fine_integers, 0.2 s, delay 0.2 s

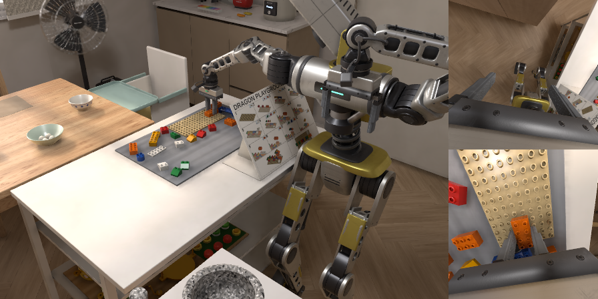R -128 -718 35, 0 0 -100, -2 -100 0, 30. L 308 147 446, 0 0 -100, 0 -100 0, 110. Base. Camera 1193 533 924, -64 -57 -52, -66 75 -1
-12845,-71834,3534,-31406,354,70,3034,30848,14661,44589,31405,2,5,11000,0,0,0

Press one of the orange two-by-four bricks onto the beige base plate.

-12760,-71803,3534,-31389,346,-26,4434,30849,14656,44559,31409,2,3,11000,-22,4,0
